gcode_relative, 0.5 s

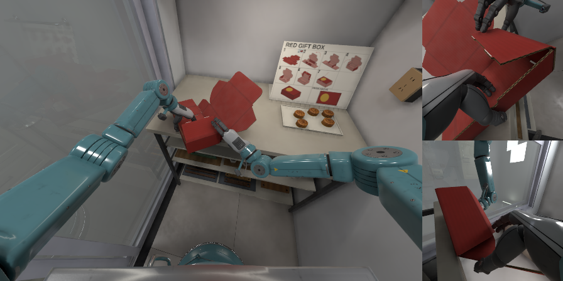R 584 -41 868, 86 40 -32, 5 55 83, 84, tips 15 -3 124, 20 97 125, 4 97 125. L 638 127 824, -3 19 -98, -39 90 18, 52, tips 16 -14 124, 21 -82 125, 5 -79 125. Base. Head 0 50. Camera 164 -1 1304, 64 0 -77, 0 -100 0

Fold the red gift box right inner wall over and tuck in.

T1 G91 G1 X-10.8 Y33.7 Z-2.9 A-16.2 B-1.6 C2.7 S81.8
T1 M100 (thumb) 0.7 1.0 0.2
T1 M100 (index) 1.1 -1.0 -0.5
T2 G91 G1 X0.0 Y0.0 Z0.0 A0.0 B0.0 C0.0 S50.3
